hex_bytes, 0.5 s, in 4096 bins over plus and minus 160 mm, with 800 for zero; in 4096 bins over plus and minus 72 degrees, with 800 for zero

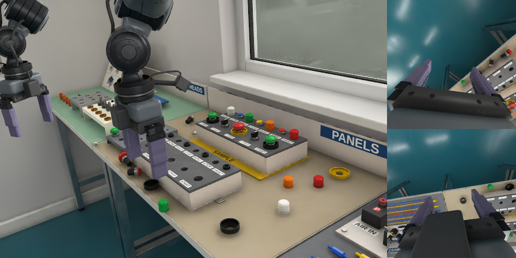R -119 309 633, 0 100 0, -55 0 83, 94. L -443 309 902, 0 100 0, 45 0 89, 94. Base. Camera 601, -4 37 93, 100 10 0

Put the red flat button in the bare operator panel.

800800800800800800000800800800800800800000DA589A88C
